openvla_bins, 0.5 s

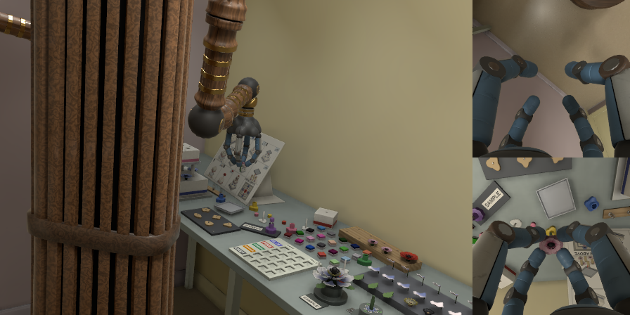R 19 14 1914, -9 96 26, 28 -22 93, 30, tips 0 -24 178, 24 0 179, 0 25 179, -26 0 179. L -637 -137 1780, -10 96 25, 56 27 -79, 60, tips 0 40 179, 40 0 179, 0 -40 179, -39 0 179. Base. Camera 709, 10 -96 -25

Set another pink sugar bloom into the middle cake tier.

48 92 160 128 128 129 20 128 128 128 128 128 128 129 128 128 128 128 128 128 128 128 128 128 128 79 128 128 128 128 128 128 128 128 128 128 128 128 128 128 128
